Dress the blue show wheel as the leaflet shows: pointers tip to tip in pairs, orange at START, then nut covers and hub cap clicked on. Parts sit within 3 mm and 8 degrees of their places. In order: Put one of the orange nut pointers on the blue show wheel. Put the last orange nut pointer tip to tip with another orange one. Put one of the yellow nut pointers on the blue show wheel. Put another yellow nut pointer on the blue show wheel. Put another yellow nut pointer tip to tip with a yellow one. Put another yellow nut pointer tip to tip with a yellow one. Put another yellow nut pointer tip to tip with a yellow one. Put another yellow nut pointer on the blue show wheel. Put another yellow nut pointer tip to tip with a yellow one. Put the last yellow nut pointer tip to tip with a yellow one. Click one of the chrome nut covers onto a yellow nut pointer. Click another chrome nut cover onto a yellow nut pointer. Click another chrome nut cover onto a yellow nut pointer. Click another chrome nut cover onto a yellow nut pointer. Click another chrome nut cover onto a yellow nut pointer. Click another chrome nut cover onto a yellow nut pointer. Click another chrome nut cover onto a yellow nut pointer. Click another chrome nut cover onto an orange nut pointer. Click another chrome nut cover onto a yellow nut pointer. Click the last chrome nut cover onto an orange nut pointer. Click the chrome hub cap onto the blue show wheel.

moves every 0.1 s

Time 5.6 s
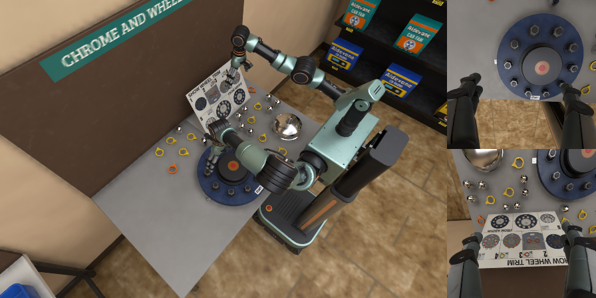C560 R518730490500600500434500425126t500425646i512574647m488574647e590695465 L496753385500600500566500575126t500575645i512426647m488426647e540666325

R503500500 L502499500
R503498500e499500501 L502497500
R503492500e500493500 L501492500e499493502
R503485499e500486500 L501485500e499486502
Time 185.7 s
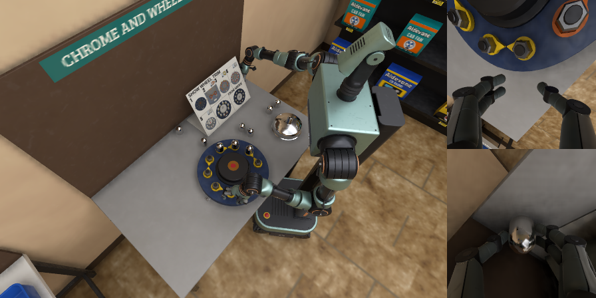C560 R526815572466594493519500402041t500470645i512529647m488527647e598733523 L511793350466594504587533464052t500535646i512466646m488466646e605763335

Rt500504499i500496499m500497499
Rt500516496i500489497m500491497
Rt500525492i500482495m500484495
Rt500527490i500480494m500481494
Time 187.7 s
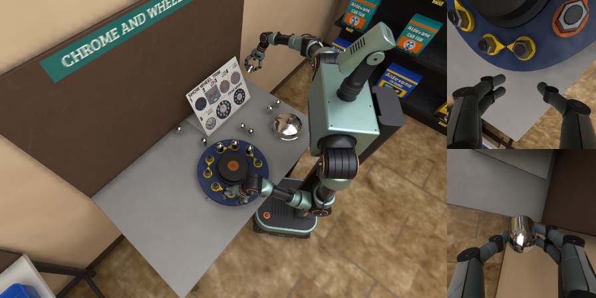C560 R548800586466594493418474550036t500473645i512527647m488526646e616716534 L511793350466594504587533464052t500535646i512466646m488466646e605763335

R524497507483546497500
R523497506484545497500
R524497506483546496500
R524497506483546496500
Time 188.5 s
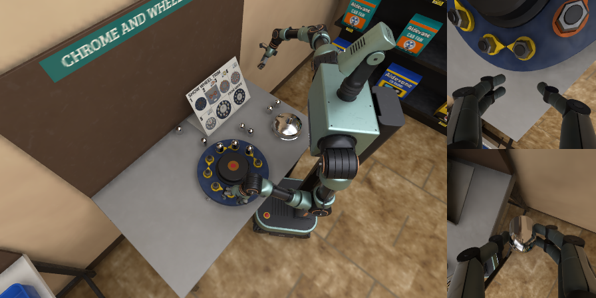C560 R568799593466594493535520591036t500473645i512527647m488526646e623705537 L511793350466594504587533464052t500535646i512466646m488466646e605763335

R524496504484546496500
R524496504484545496500
R525497505483546496500
R525497504484545497500
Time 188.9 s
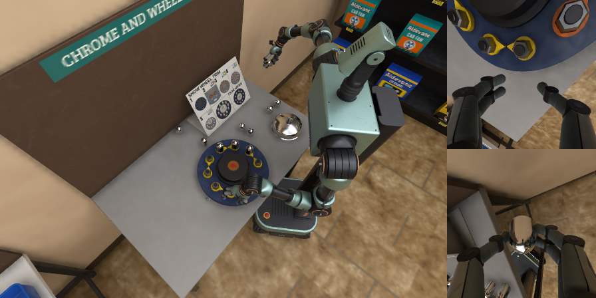C560 R579798595466594493584534542036t500473645i512527647m488526646e624699538 L511793350466594504587533464052t500535646i512466646m488466646e605763335

R525497504484545497500
R525497504484546496500
R524497504484545496500
R525497504484546496500
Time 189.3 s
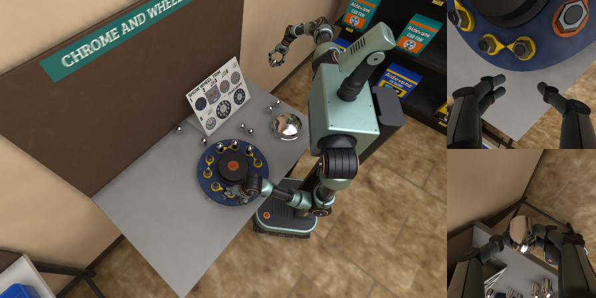C560 R589798598467594493591530472036t500473645i512527647m488526646e624696538 L511793350466594504587533464052t500535646i512466646m488466646e605763335

R525497504484546497500
R525497503484546497500
R526497503484545497500
R523497503485541497500
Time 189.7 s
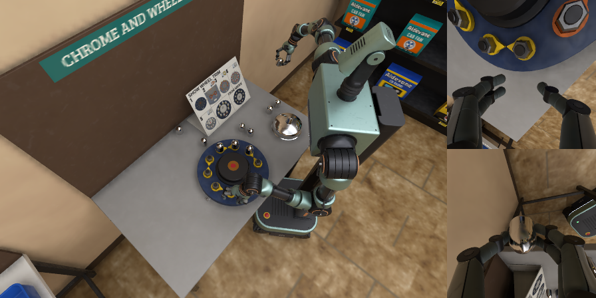C560 R599797600466594493553513416036t500473645i512527647m488526646e627697538 L511793350466594504587533464052t500535646i512466646m488466646e605763335

R519498502487536497500
R514498501491527498500
R510498500494518498500
R505498500497508499500
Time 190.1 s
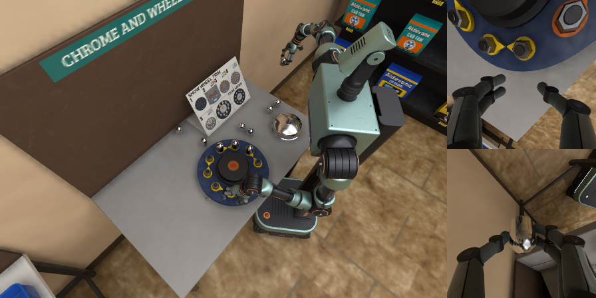C560 R605797601467594493521500402036t500473645i512527647m488526646e629699537 L511793350466594504587533464052t500535646i512466646m488466646e605763334

R502498499
hold
R501498498500500500500
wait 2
L501499499
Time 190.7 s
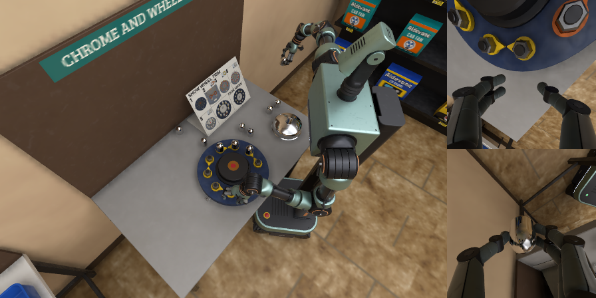C560 R605797601467594493520500402036t500473645i512527647m488526646e629700537 L511793350466594504587533464052t500535646i512466646m488466646e605763334

R500493499e500495500 L501494499e500495501
R500485499e500487500 L501486499e500487501
R501478498e500478501 L500479498e499481500
R501476497e499475501 L500478498e499479500
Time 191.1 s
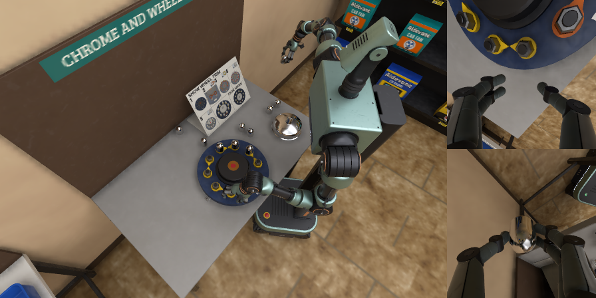C560 R605792601467594493520500402036t500473645i512527647m488526646e629694537 L511787350466594504587533464052t500535646i512466646m488466646e605759334

R500478498e501480500 L501480499e501479501
R500484499e502489499 L501486499e502484502
hold
hold
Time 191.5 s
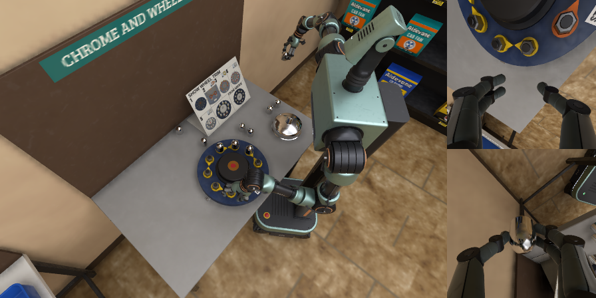C560 R605785601467594493520500402036t500473645i512527647m488526646e629689537 L511782349466594504587533464052t500535646i512466646m488466646e605752334

R501499499
L500499499
hold
B501501500
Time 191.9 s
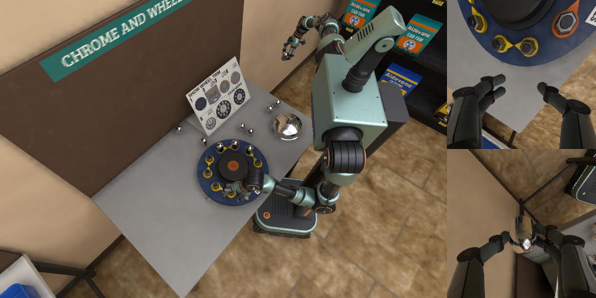C560 R605786601467594493520500402036t500473645i512527647m488526646e629689537 L511782349466594504587533464052t500535646i512466646m488466646e605752334

B503505500
B508512500
B513521500
R498496495 B517529500
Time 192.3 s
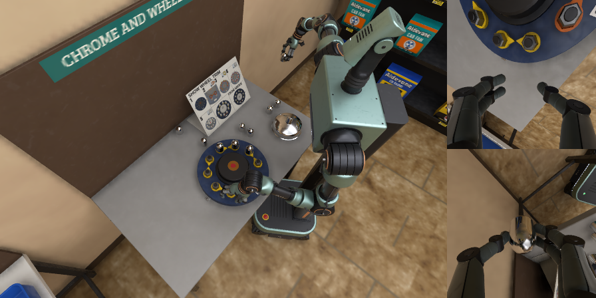C560 R602786597466594493520500402036t500473645i512527647m488526646e625689532 L508781346465594503587534464052t500535646i512466646m488466646e601752329

B521534500
B525541500
B528546500
B530550501
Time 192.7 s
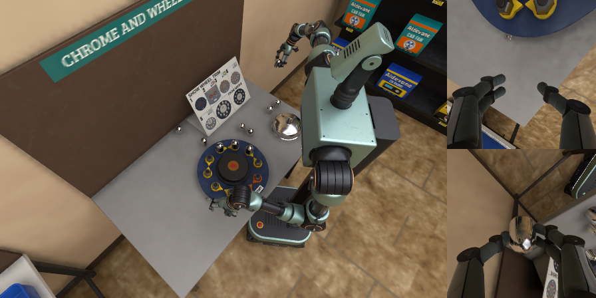C560 R589786581467594493520500402036t500473645i512527647m488526646e613689517 L495782329466594504587533464052t500535646i512466646m488466646e589752314

B534555501
B535557500
B536559500
B537560501
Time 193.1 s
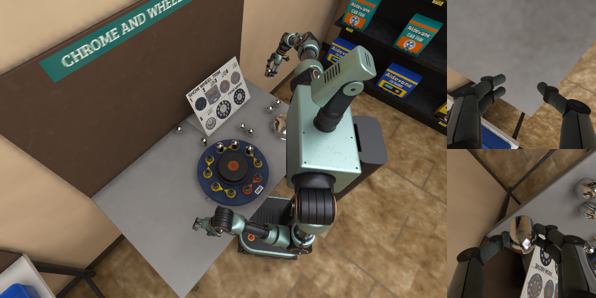C560 R571786558467594493520500402036t500473645i512527647m488526646e596689495 L477782307466594504587533464052t500535646i512466646m488466646e572752292

B537561501
B536559500
B535557500
B534555500
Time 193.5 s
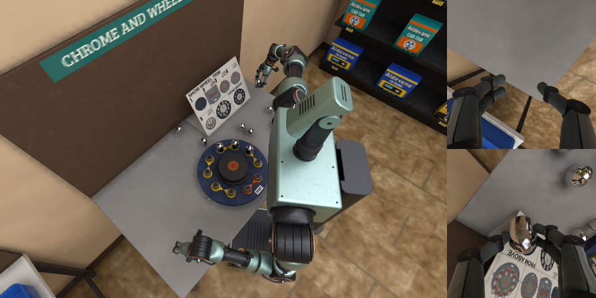C560 R552785535467594493520500402036t500473645i512527647m488526646e577689471 L459782283466594504587533464052t500535646i512466646m488466646e553752269

B532552500
B528547500
B525541501
B522535501
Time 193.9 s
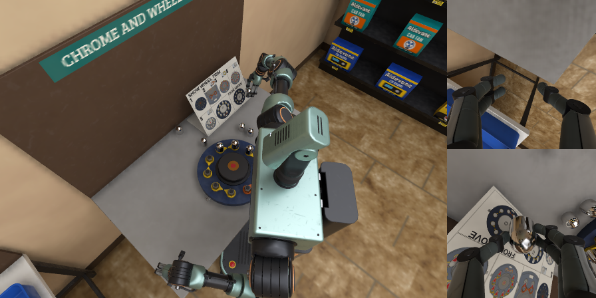C560 R537785516467594493520500402036t500473645i512527647m488526646e562689452 L444782264466594504587533464052t500535646i512466646m488466646e538752250

B518528500
B513521500
B509515500
hold
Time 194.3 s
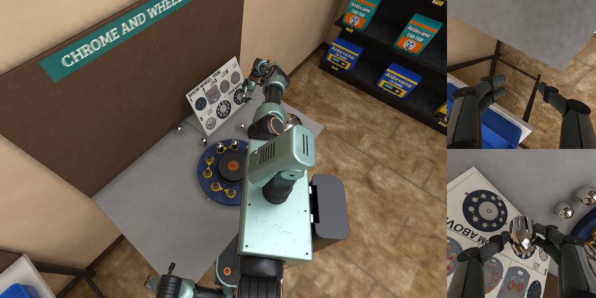C560 R530785507467594493520500402036t500473645i512527647m488526646e555689443 L437782255466594504587533465052t500535646i512466646m488466646e531752241

hold
hold
hold
hold
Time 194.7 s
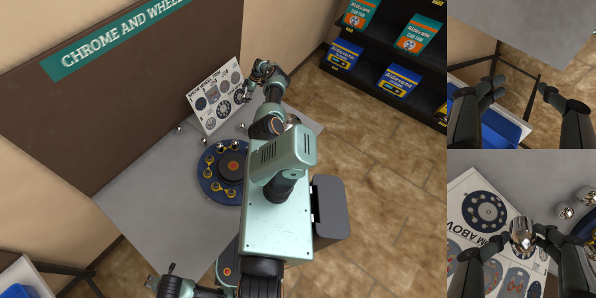C560 R530786507467594493520500402036t500473645i512527647m488526646e555689443 L437781256466594503587533464052t500535646i512466646m488466646e531752241

hold
hold
hold
hold
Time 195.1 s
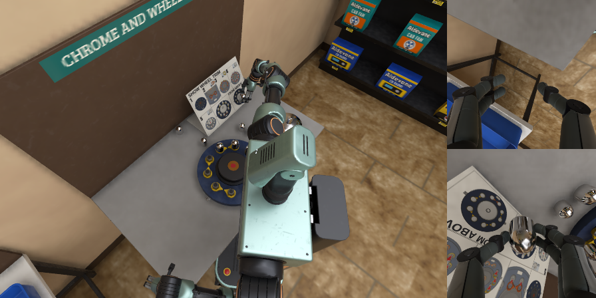C560 R530785507467594493520500402036t500473645i512527647m488526646e554689443 L437782255466594504587533464052t500535646i512466646m488466646e531752240

hold
R492498493499495499500
R483497484498488498500
R473500474498481496500
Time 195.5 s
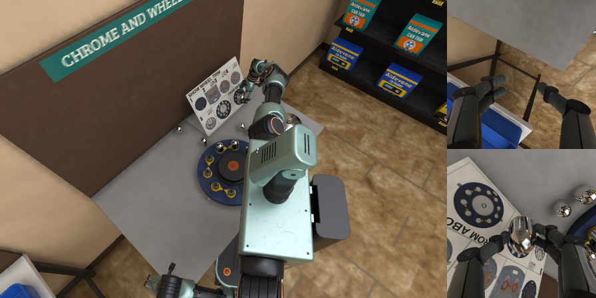C560 R526786504469594489528498404036t500473645i512527647m488526646e553687444 L437782255466594504587533464052t500535646i512466646m488466646e531752240

R466504466497476496500
R464506461497473496500
R465506459497473497500e491498502
R468505456497472497500e494500501
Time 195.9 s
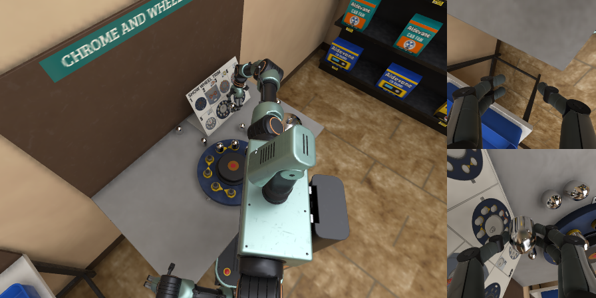C560 R511789488481595475562492422036t500473645i512527647m488526646e547683445 L437782255466594504587533464052t500535646i512466646m488466646e531752240

R469503454497472498500e497503500
R472500453498471498500e496500501
R473498452498472499500
R475496450498472500500
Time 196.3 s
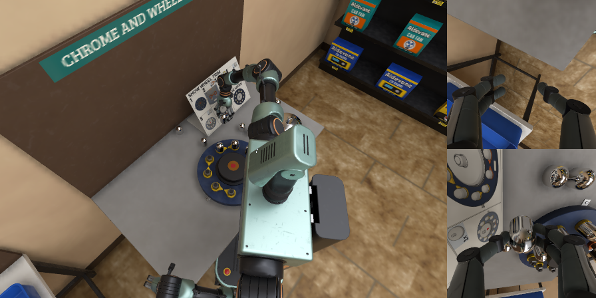C560 R499790468497594467588487455036t500473645i512527647m488526646e545683446 L437782255466594504587533464052t500535646i512466646m488466646e531752241

R477495449499472501500
R480494449499472502500
R481493447499472503500
R483493448499473503500
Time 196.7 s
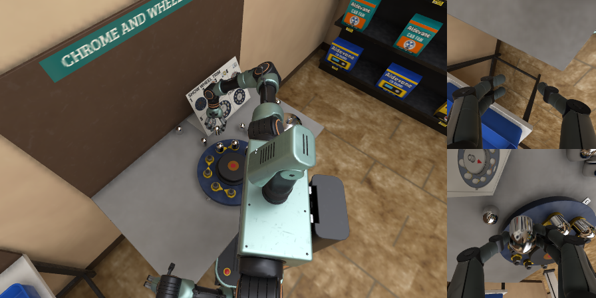C560 R489788446509594467599489495036t500473645i512527647m488526646e546687445 L437782255466594504587533464052t500535646i512466646m488466646e531752241

R484493448499473504500
R485495447498473504500
R487497449498473504500
R488502453497476505500
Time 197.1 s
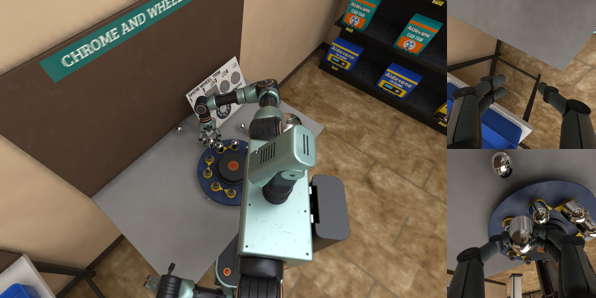C560 R483786425517594470593495535036t500473645i512527647m488526646e549707438 L437782255466594504587533464052t500535646i512466646m488466646e531752241

R491507461497480504500
R496512475498486502500
R500513488499492501500
R502509497
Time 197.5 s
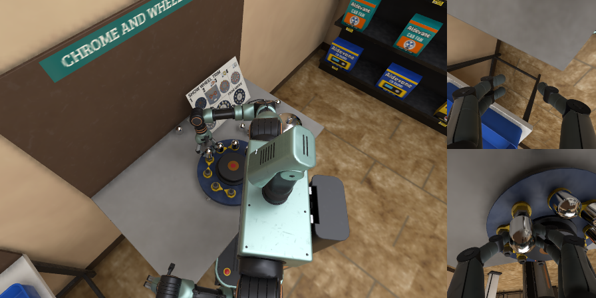C560 R480791413519594471583500555036t500473645i512527647m488526646e548723428 L437782255466594504587533464052t500535646i512466646m488466646e531752241

hold
hold
R501499499
hold
hold
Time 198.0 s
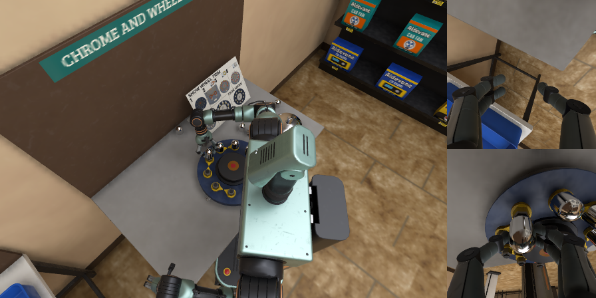C560 R480792413519594471583500555036t500473645i512527647m488526646e548724427 L437782255466594504587533464052t500535646i512466646m488466646e531752241

R501506498
R501514498
R501516498
R501514499
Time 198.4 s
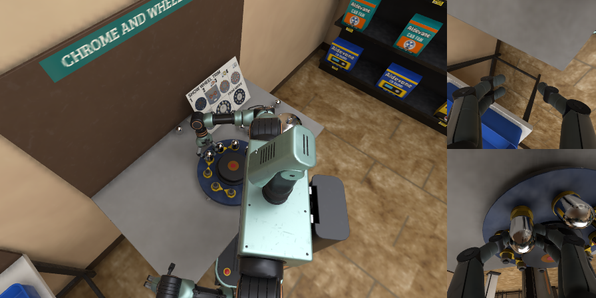C560 R481798413519594471583500555036t500473645i512527647m488526646e547728424 L437782255466594504587533464052t500535646i512466646m488466646e531752241

R501513499
R501513499
R501513498501499501500
R502512498
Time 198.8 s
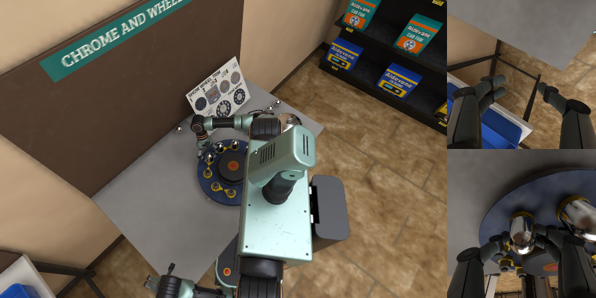C560 R481803413519594472583500556036t500474644i512527646m488526646e547732420 L437782255466594504587533464052t500535646i512466646m488466646e531752241

R502510498t500521493i500480494
Rt500524491m500481494
R501501500
R501493500t500525490i500478494m500480494
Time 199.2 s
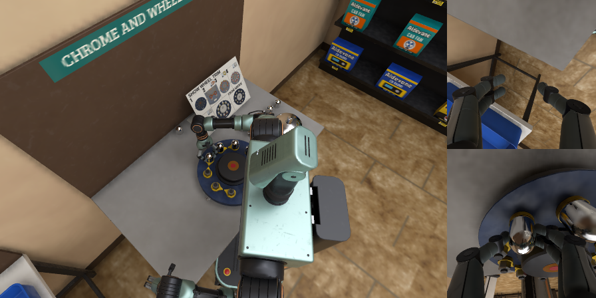C560 R481803413519594472583500556036t500473644i512527646m488525646e547732420 L437782255466594504587533464052t500535646i512466646m488466646e531752241

R501493500t500526490
hold
hold
R501494500500500500500
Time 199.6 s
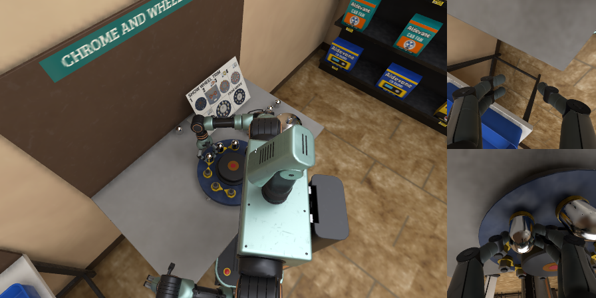C560 R481802413519594472583500556036t500473645i512527646m488525646e547731420 L437782255466594504587533464052t500535646i512466646m488466646e531752241

Rt500525491i500480494m500481494
Rt500519494i500485496m500486496
Rt500507498i500495499m500495499
Rt500499500i500501500m500501500
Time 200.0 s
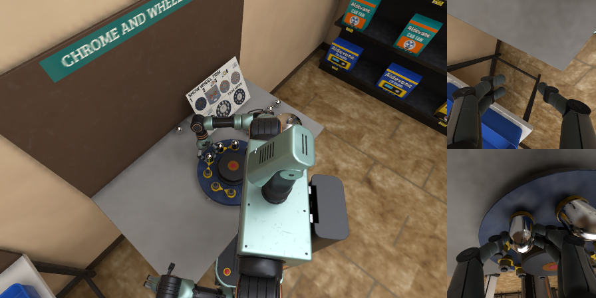C560 R481802413519594472583500556038t500472645i512527647m488526647e547731420 L437782255466594504587533464052t500535646i512466646m488466646e531752241

R500494499t500498500i500502500m500502500
Rt500498500i500503500m500503500
Rt500497500i500504500m500504500
Rt500495500i500505500m500507500
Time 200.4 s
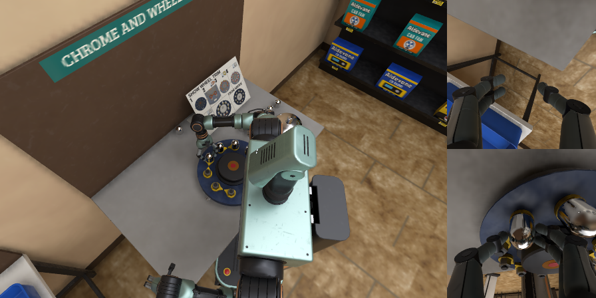C560 R481801413519594472583500556045t500469645i512531647m488530647e547731421 L437782255466594504587533464052t500535646i512466646m488466646e531752241

hold
Rt500497500
hold
hold
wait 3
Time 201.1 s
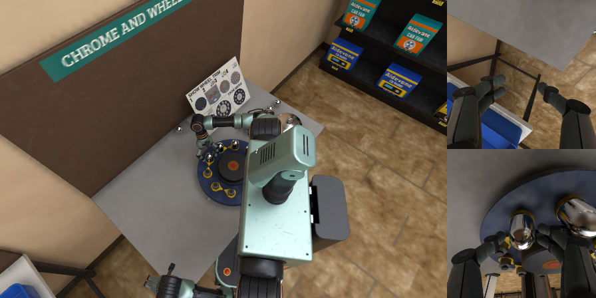C560 R481801413519594472583500556052t500465645i512534647m488534647e547731421 L437782255466594504587533464052t500535646i512466646m488466646e531752241

R501497500
R501486499
R501475500500498501500
R500470504499487505500
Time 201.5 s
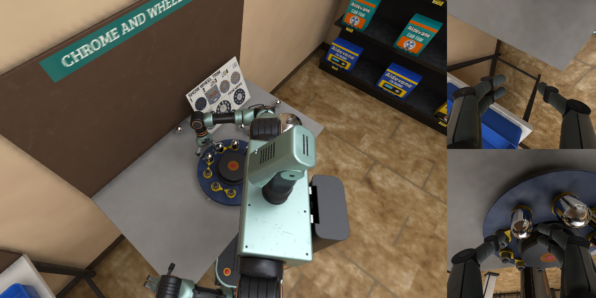C560 R480794413519594473581501559052t500465645i512534647m488534647e548727425 L437782255466594504587533464052t500535646i512466646m488466646e531752241

R499471509498474509500
R497478516498465512500
R496486523498459514500
R495493526499457514500
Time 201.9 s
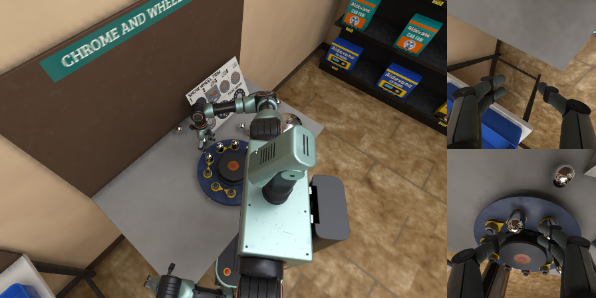C560 R479786422514597479537514592052t500465645i512534647m488534647e548715434 L437782255466594504587533464052t500535646i512466646m488466646e531752241

R495496527500457513500
R495498526501456511500
R495498527501455511500
R495500526502456510500
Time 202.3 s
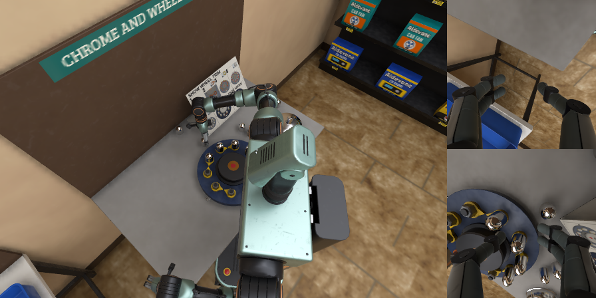C560 R476786434508599488472514595052t500465645i512534647m488534647e548708438 L437782255466594504587533464052t500535646i512466646m488466646e531752241

R495503527503455509500
R495508525503456508500
R495511522504456507500
R497514516504460505500
